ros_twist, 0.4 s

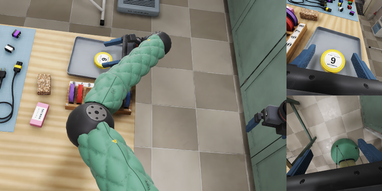R 639 60 209, 0 0 -100, 0 -100 0, 110. L 914 606 62, -9 87 -48, 99 10 0, 88. Camera 165 553 1100, 50 -9 -86, 12 -98 17

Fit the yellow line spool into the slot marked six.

right_twist: {linear: {x: 0.000, y: 0.000, z: 0.000}, angular: {x: 0.00, y: 0.00, z: 0.00}}
right_gripper: {position: 0.110}
left_twist: {linear: {x: 0.002, y: 0.001, z: -0.010}, angular: {x: 0.00, y: 0.00, z: 0.00}}
left_gripper: {position: 0.080}
